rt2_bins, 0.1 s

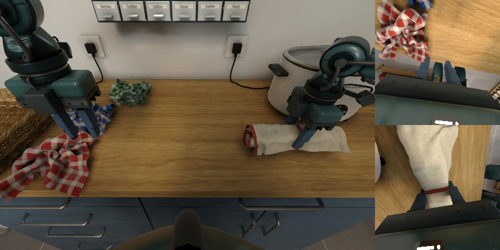R 415 -286 948, 1 1 -100, -100 0 -1, 49. L 349 215 1031, 0 0 -100, 1 -100 0, 36. Base. Head 0 42. Camera 113 0 1259, 74 0 -67, 0 -100 0

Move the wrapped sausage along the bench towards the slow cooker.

0 129 126 124 128 128 128 147 128 128 128 128 128 128 170 128 128 128 128 128
